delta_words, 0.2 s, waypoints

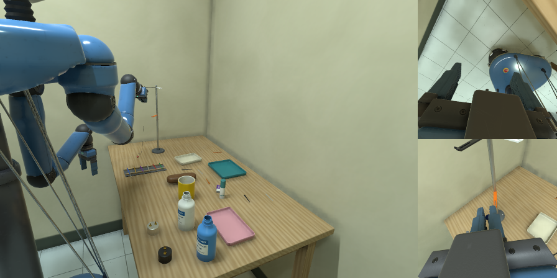R -370 246 1379, 9 54 84, 99 0 -11, 10. L -630 607 1162, 0 100 0, 82 0 -57, 94. Base. Camera 631, 1 32 95, 100 -4 0

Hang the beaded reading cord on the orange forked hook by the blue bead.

R right 2 down 43 away 7 tipaway 0 close 10 L right 0
